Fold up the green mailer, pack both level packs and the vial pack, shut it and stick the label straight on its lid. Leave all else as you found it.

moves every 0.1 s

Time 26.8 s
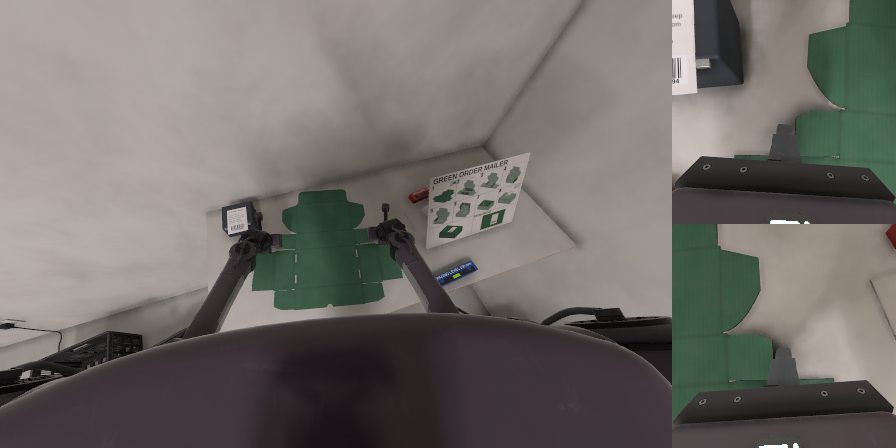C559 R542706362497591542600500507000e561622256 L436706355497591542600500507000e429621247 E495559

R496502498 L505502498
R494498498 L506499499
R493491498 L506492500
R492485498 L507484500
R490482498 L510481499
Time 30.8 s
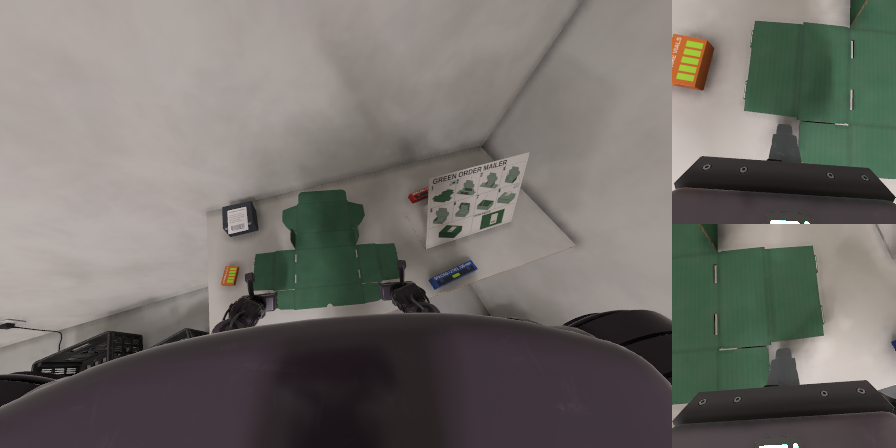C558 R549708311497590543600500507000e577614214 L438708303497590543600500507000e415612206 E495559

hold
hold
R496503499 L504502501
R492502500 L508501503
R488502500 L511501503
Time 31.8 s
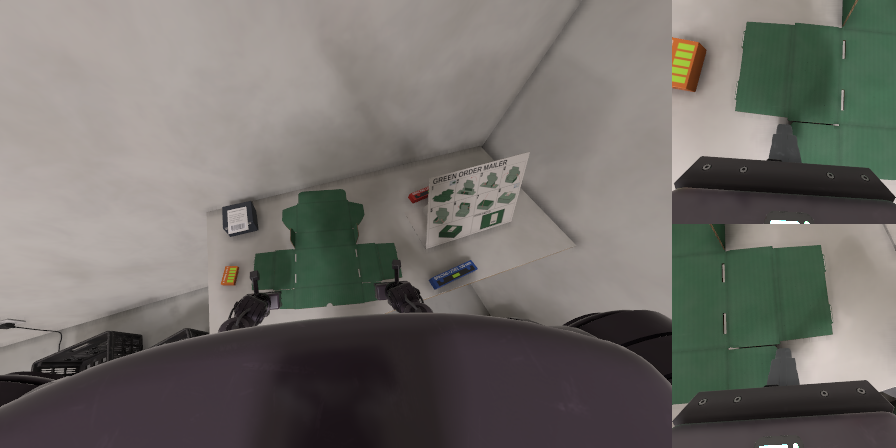C559 R545707311498591542600499507000e575614214 L441707303496591542600501508000e416613206 E495559

R496489499 L505489499
R495486499 L506486499
R494485498 L507485499
R492485498 L508484500
R490485498 L510485500
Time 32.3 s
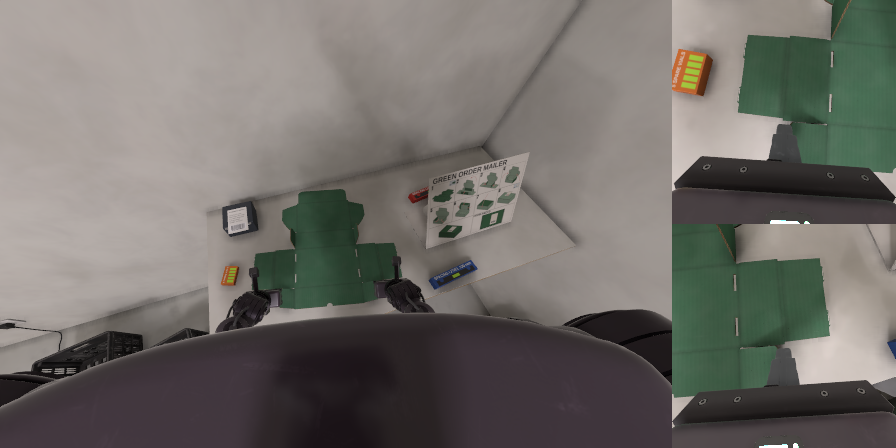C559 R543700311498591542600499507000e576613212 L443700304496591542600501508000e415612205 E495559

R490487498 L510488500
R498499499 L501499499
R508512500 L492512498
R512519500 L488519498
R511519500 L490518499
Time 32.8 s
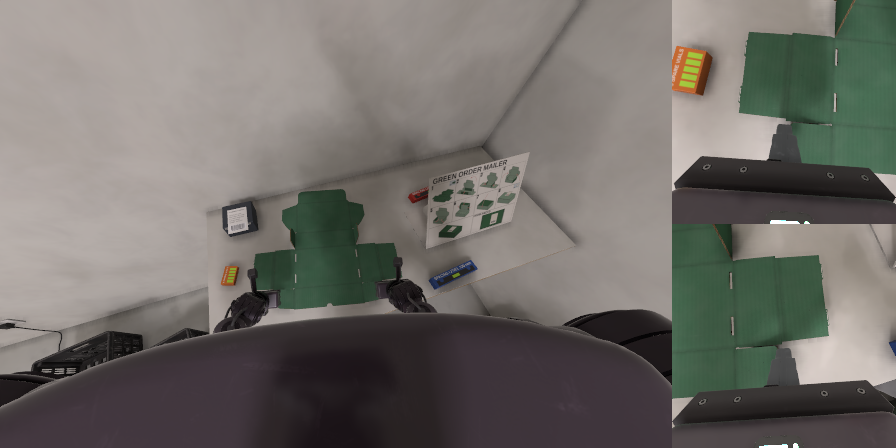C559 R545704311497591542600500507000e576613212 L440703303497591542600500507000e415612204 E495559

R506514500 L495513499
R500508500 L500508499
R496503499 L504503499
R494499498 L506498500
R494491498 L507491500
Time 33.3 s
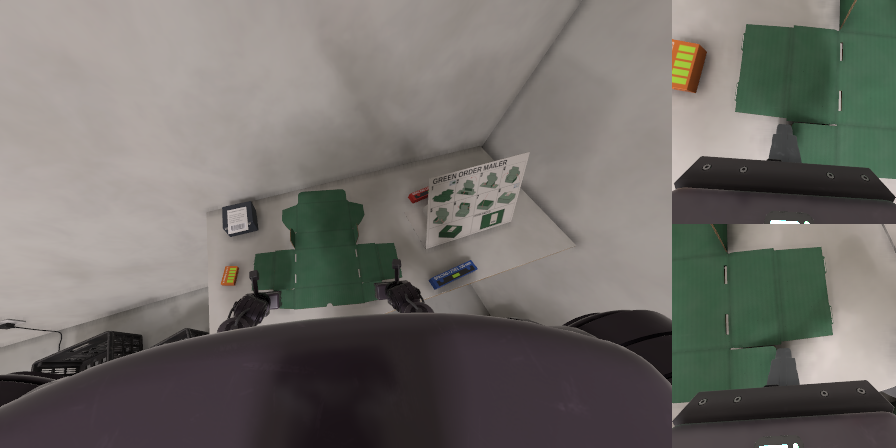C559 R544706311498591542600500507000e575614213 L441706304497591542600500507000e416613206 E495559

R493484498 L508485499
R490482498 L510482499
R488483498 L513482500
R485485498 L516485500
R482487497 L518487500
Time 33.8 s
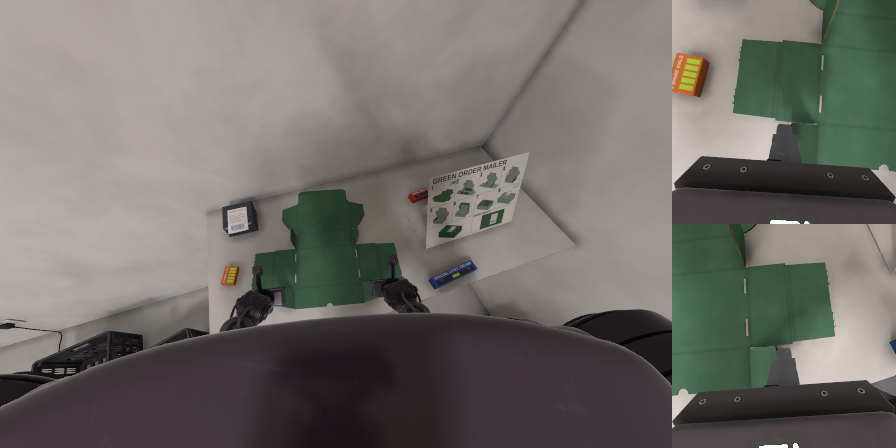C558 R539697311498591542600499507000e575613212 L447697304496591542600500508000e416612205 E495559

R477488497 L523489500
R473491497 L528491501
R470495498 L530495503
R469501497 L531500503
R470507497 L530506501e509510516
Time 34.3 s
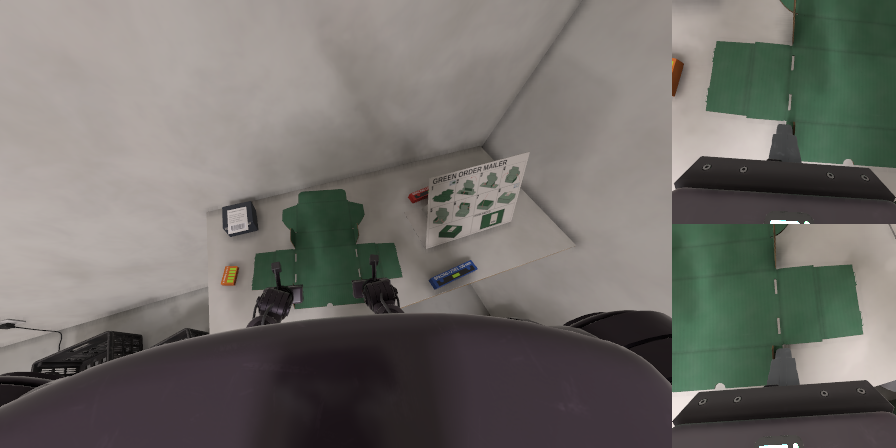C559 R524695309497591542600500507000e572616215 L462694305497591542600500507000e420615209 E495559

R473511497 L528511501
R477515497 L523515501
R482518497 L519518500
R487519497 L514520500
R491518498 L509518500
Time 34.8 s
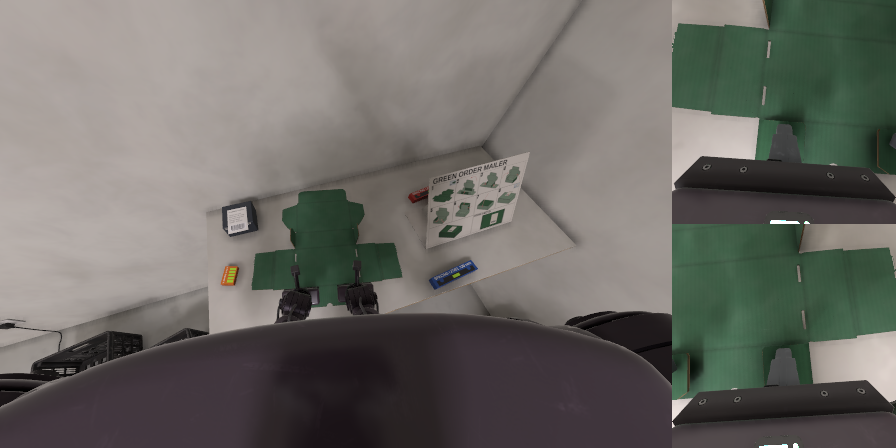C559 R514704309498591542600499507000e564619220 L472704306497591542600500507000e427619215 E495559

R496513498 L504512499
R499503499 L501503498
R501486499 L499485498
R503469499 L497468499
R504460500 L496460499
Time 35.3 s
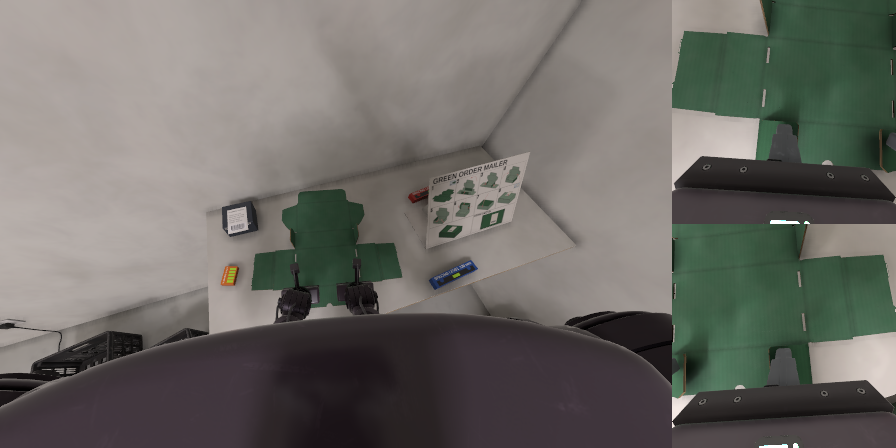C559 R514697308497591542600500507000e565619219 L472696305497591542600500507000e426619214 E495559

R505463499 L496463498
R503477499 L497477499
hold
R500499500
hold
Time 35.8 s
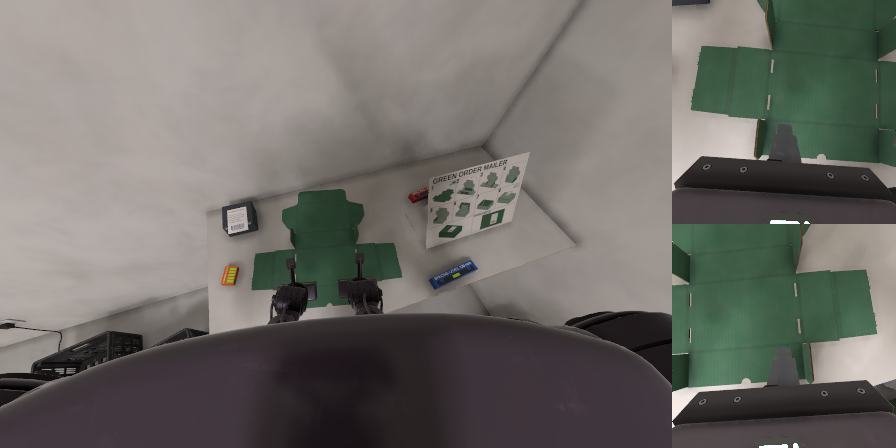C559 R515689309497591542600500507000e568618218 L471689305497591542600500507000e422618214 E495559

hold
hold
R501500499
hold
hold
hold
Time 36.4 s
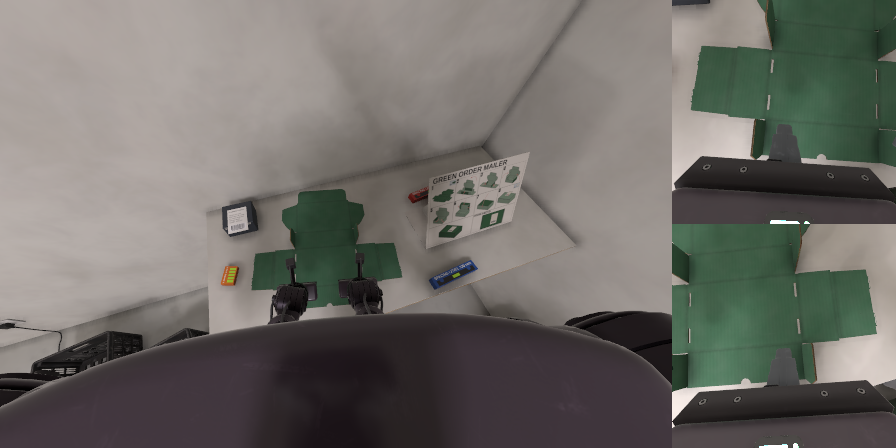C559 R515689309497591542600500507000e568618218 L471689305497591542600500507000e422618214 E495559

R501499493503500500530 L498499510496500500540
R501498486507500501500 L495498522492500499540
R502498479510500501500 L491498532488500499540
R502497476512500501500e517488483 L488501537485501499540
R503497474513500501500e516487484 L484508537483501499540
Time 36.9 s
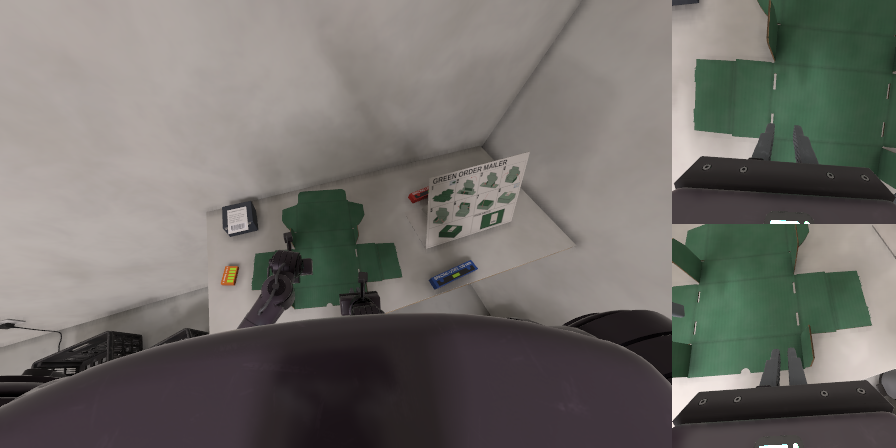C559 R515688300496583556600500507017e573614212 L466689321498597523600500506033e434622223 E495559

R504497475513500501500e514487484 L482516533483500499540
R510498478511500501500e515487487 L482523528484500498540
R516499484508500501500e518487491 L485527522487500498540
R520502494505500500500e518490498 L492527512493500499540
R521507504 L497525503498500500526
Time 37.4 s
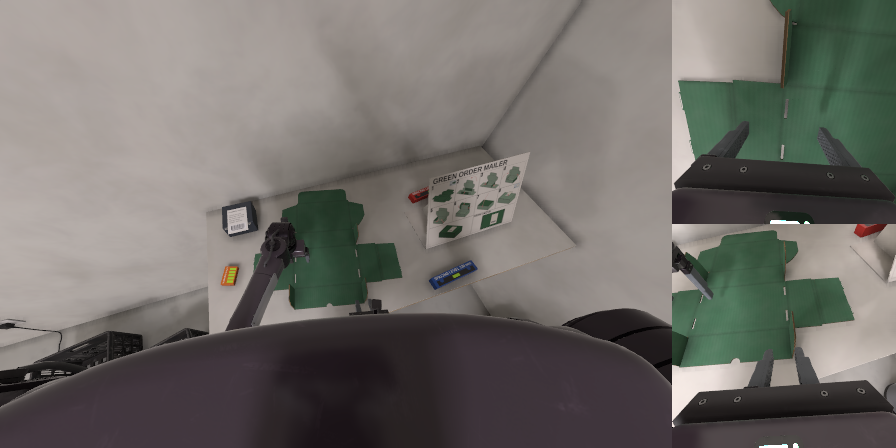C559 R523688292495573568600500507030e582607206 L459703333501600500600499507105e447623246 E495559

R515514511 L499519499
R506517515 L500512499
R500516515 L499508499
R499513512 L499508499
R499510509 L499510499
